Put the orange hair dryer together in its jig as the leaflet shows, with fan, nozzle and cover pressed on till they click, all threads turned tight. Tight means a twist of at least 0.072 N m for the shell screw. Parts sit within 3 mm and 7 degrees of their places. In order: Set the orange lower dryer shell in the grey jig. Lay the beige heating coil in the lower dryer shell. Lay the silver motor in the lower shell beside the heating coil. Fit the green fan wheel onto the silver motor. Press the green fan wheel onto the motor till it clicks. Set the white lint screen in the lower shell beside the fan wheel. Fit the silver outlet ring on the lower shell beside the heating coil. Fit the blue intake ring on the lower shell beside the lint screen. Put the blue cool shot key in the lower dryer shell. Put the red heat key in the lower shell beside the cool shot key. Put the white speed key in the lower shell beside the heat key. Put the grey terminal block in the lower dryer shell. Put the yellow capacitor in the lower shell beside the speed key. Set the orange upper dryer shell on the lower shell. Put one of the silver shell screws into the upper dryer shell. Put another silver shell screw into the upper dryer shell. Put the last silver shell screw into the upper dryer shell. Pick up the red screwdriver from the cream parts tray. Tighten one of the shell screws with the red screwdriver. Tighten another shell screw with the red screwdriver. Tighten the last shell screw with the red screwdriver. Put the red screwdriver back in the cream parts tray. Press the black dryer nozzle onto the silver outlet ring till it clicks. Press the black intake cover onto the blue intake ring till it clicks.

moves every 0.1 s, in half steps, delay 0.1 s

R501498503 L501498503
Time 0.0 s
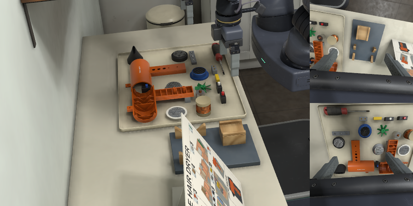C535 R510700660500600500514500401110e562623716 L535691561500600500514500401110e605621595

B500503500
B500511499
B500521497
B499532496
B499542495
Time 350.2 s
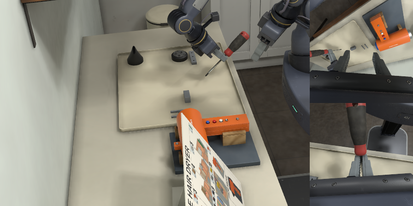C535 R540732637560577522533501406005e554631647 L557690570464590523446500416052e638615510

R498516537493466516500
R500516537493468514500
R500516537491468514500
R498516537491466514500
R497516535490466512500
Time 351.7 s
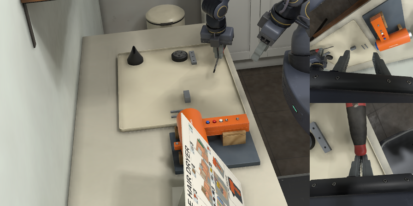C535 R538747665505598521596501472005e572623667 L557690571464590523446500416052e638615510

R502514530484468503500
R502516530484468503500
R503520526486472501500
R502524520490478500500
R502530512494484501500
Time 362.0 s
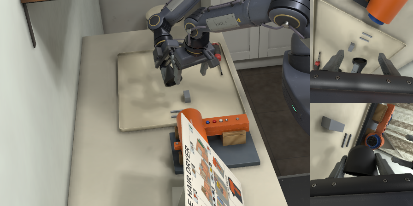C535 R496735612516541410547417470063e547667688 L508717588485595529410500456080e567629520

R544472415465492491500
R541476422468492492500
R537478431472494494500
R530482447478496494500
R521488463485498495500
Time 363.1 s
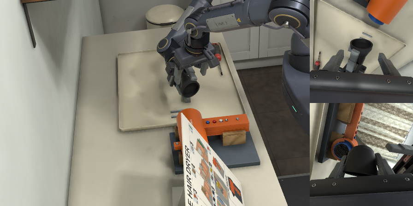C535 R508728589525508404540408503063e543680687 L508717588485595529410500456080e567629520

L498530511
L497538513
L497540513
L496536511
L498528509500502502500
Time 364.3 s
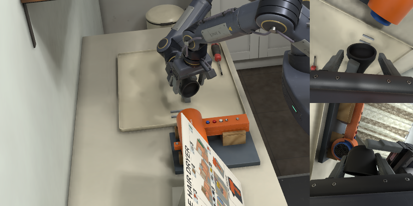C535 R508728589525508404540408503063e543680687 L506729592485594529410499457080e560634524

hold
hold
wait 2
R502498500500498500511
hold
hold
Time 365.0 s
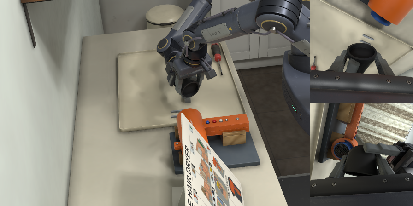C535 R508728589526508404540408503063e543680687 L506729592485594529410499457063e561634524

hold
hold
hold
hold
hold
R496498521
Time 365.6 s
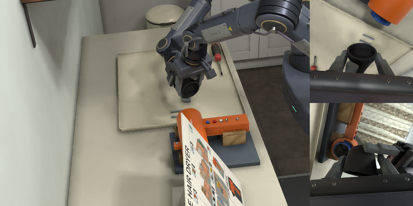C535 R508728589526508404540408503074e543680687 L506729592485594529410499457063e560634524

R491496545
R484494569
R483492583 L503496495
R484494597 L507484482
R489496604500502500500 L508470468500498500500
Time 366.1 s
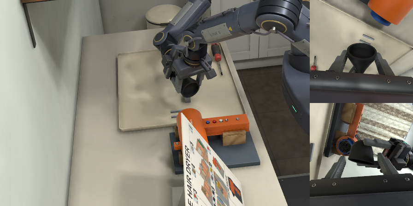C535 R505727602526508404540408503074e546679691 L506729592485594529410499457063e561633524

R493502604506506499500 L507464458500490500500
R494508599514510497500 L507468456500480500500
R496512578522514497500 L504482462498472498500
R498516558528520496500 L500494469498466498500
R499518543531522493500 L499498474498464498500
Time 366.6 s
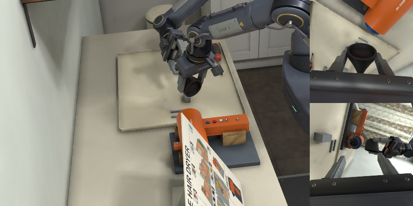C535 R502729629519517403538408492074e554675699 L508722582482595527416499446063e569628519

R499518543531522493504 L498498472498462498500
R499516543531522493500 L500498469498462498500
R499518543531522493500 L500498469500462500500
R501518543532522495500 L500498471500462500500
R501518545532522495500 L502500471500462498500
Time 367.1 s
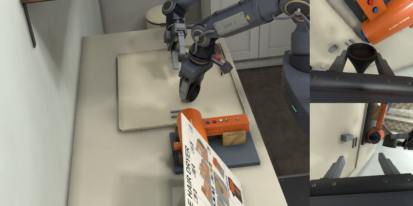C535 R501734641501543410528413459078e562661701 L507722575475595518440499420063e573623523

R500518547531522493500 L502498471498462498500
R499516545531522493500 L500498471498462498500
R501516545531522493500 L500498471500462498500
R502516547531522493500 L502500469500462498500
R502516547532520495500 L502500471500462498500
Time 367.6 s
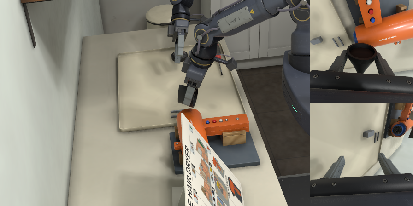C535 R501739653487567427512428432078e568648697 L507722567473596507471499404063e576621527

R502516549532522495500 L502498471500462498500e501498506
R502514547531522493500 L502498471500462498500
R502514547531522493500 L502498471500464498500
R502514549531522493500 L501498473500464498500
R504514550531522493500 L502498471500462498500
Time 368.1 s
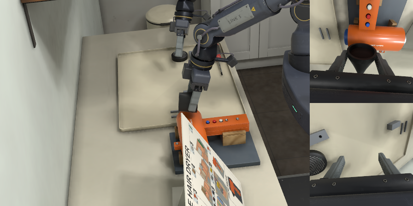C535 R501744667479586453492450414078e569639690 L507722560474596497506499400063e578619529

R502512551532522495500 L504500471502462498500
R504512548532522495500 L504500473502462498500
R506512550531522493500 L502500471502462498500
R504512548531520493500 L503498473500462500500
R506512546529520494500 L503498473500462500500
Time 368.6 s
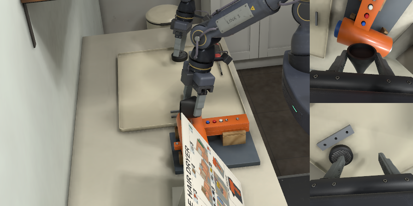C535 R501748680478596483472477407078e567633681 L507722552478597490541499409063e578619532

R505510542527520494500 L504498473502462498500
R505506532522514495500 L504500473502462498500
R503502522516510497500 L504500471502462498500
R504500511 L503498473502462500500
L503498473502462500500
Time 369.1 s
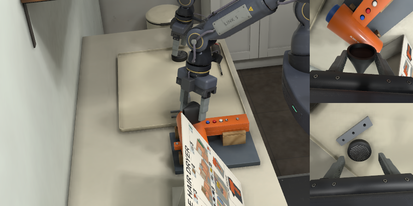C535 R502750690482598507457499410078e561632670 L507722545485597484570499429063e577619534

L504498473502462500500
R502498500 L504498473502462500500
L505498474502462500500
L503500475502462500500
L503500475502462500500
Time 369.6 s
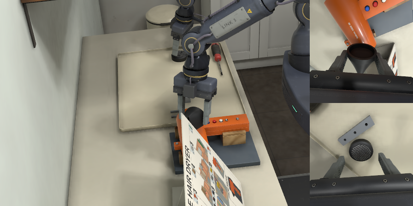C535 R502750691482598508457500410078e560632670 L508722538492598481591500458063e576620534

L503498473502462500500
L503498475502464500500
L503498475502464500500
L504500479502468500500
L504502479500472500500
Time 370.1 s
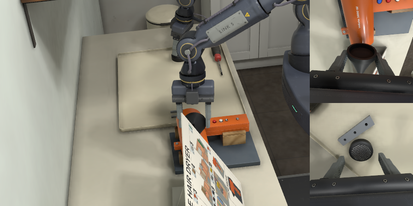C535 R502750691482598508457499410078e560632670 L508722532499598482600500492063e574621535

L505512474500482500500
L506524468500490500500
L505532464
L504536469
L502542481
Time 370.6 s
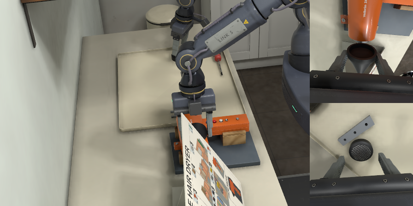C535 R502750691482598508457499410078e560632670 L509727525502598482600499507063e571623533

L503548493
L502550500
L502552502
L502546502
L502538500
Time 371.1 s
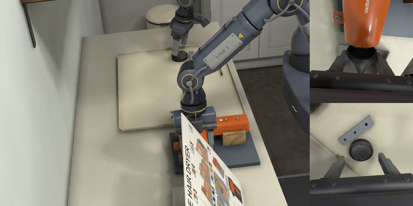C535 R502750691482598508457499410078e560632670 L509740522502598482600499507063e565628534

L502522500
hold
hold
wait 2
L502496500
L500496502
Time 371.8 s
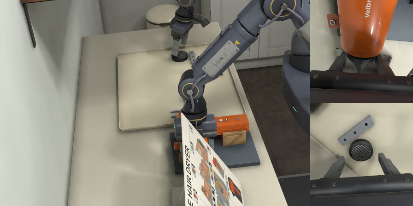C535 R502750691482598508457499410078e560632670 L509745523502598482600500507063e562630535

L501498506
L501500506
hold
hold
R502518500502500502500
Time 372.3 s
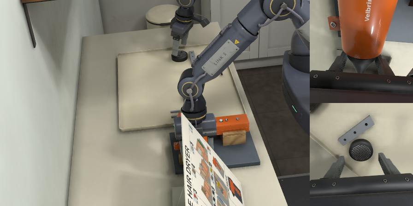C535 R502750691482598508457499410078e560632670 L509745523502598482600500507063e562630535

R502534500
R502540500
R500532500
R502516500
R502504498
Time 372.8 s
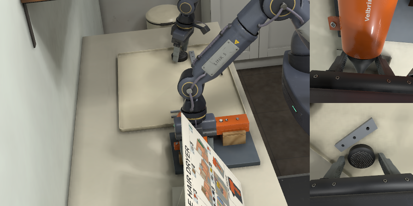C535 R502758691481598509457500410078e556637670 L509745523502598482600499507063e562630535

L502498500
R502498500500502500477
hold
hold
hold
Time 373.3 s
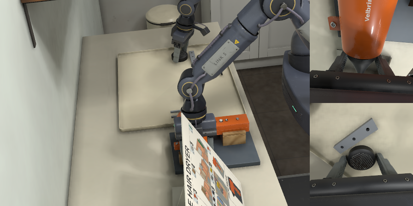C535 R502759691482598509456500410064e556637670 L509745523502598482600499507063e562630535

hold
hold
hold
R502498500500500500490
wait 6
R501478496
R502458491500502498500
R503456477496506493500
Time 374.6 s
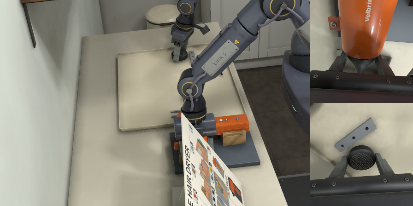C535 R502756690482598509456500410063e556636670 L509745523502598482600499507063e562630535

R506464460493510485500
R507476443488514480500
R508482431485518477500
R509484425484520475500
R508482421483520475500
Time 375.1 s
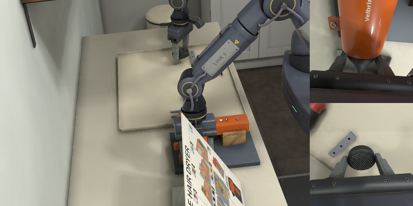C535 R503749677498600501445500416063e557633664 L509745523502598482600499507063e562630535

R509484418481520475500
R509484418479520476500
R508482419479522476500
R506482421479520478500
R507480417477520478500
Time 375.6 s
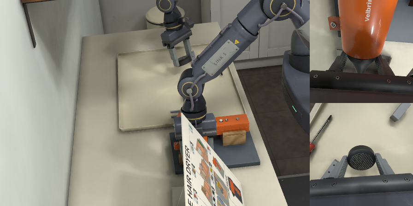C535 R505744656519596482430500429063e553635659 L509745523502598482600500507063e562630535

R507480417475522479500
R505480417476522481500
R506480419474520481500
R503478418474520481500
R504480420472522483500
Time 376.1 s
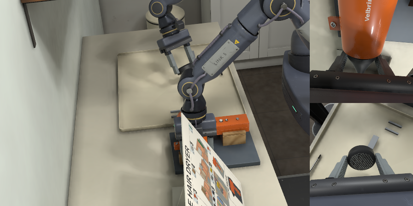C535 R506739634531584456418500443063e549639658 L509745523502598482600500507063e562630535

R504480420472522485500
R503478418472522485500
R501478418472520485500
R502478420471520488500
R500476422469520490500
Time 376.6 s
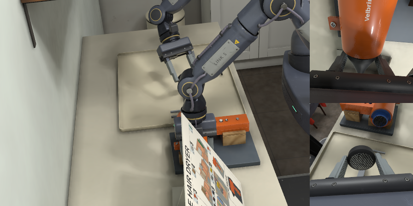C535 R506734612531565431408501460063e547642659 L509745523502598482600500507063e562630535

R500476422469522490500
R500478422470522492500
R500476420470520492500
R498476421470520492500
R499478425470520494500
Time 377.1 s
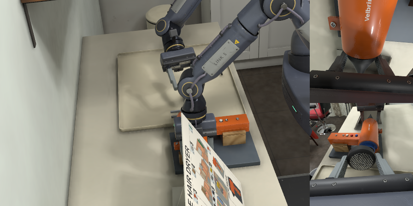C535 R506728590520541411402500478063e545646661 L509745523502598482600500507063e562630535

R499482435473518497500
R499490447477516499500
R499516465485512499500
R501542477492506500500
R502562489496502499500
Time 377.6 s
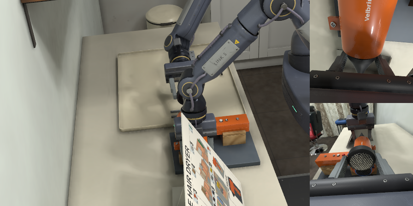C535 R505728576508522403400500492063e541653663 L509745523502598482600500507063e562630535

R502572498
R502564502
R502544502
R502520500
R502506500
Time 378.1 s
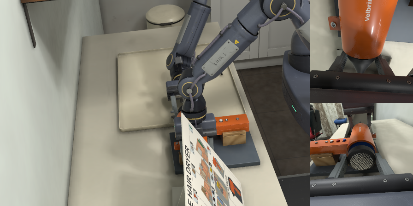C535 R505743576508521402400500492063e535666663 L509745523502598482600500507063e562630535

hold
hold
R502498498
R501500496
R503500493
R502498491
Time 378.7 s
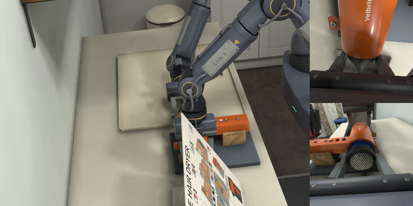C535 R505744575508521403400500492063e535667662 L509745523502598482600499507063e562630535

R502498491
R502498491
R502500491
R504500491
R503498493
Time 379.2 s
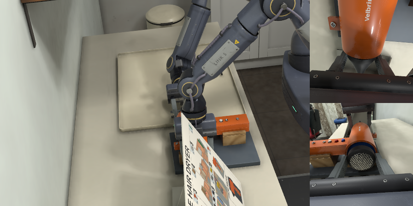C535 R505744573508521402400500492063e534668661 L509745523502598482600499507063e562630535

hold
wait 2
R502498498 L501498504
R503498493 L501498506
R502498491 L502498508
R504498489 L500498510
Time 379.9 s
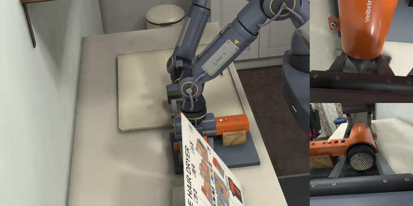C535 R505744572507521403400500493063e534668661 L509745524502598482600499507063e562630536

R503498487 L500500512
R503498485 L501500514
hold
hold
R505498483 L501500516
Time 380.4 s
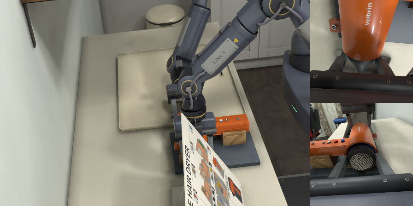C535 R505744572507521403400500493063e534667661 L509745524502598480600500507063e562630537

R504498481 L500500520
R504498479 L501500522
R505498476 L501500524
L501500524
hold
